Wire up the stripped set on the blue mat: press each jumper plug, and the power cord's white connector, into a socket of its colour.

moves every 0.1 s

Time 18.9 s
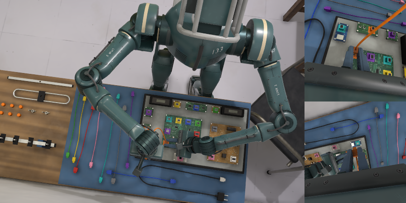C578 R490793255497599483401500515013e442754317 L511841272428569511515499599011e621789288

L500507500
L500507501
L500507500
L501509500
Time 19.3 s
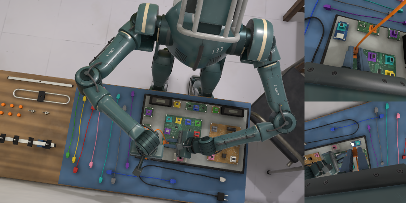C578 R490792256497599483401500515013e442754317 L511843272428568511515500599011e621790288

L501511500
L501513501
L501515501
L500515501
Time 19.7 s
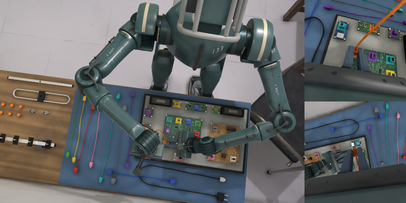C578 R491792256497598483401500515013e442754317 L511844272427567511515500599011e622792288

hold
hold
L500505501500500499500
L500500500500500500500
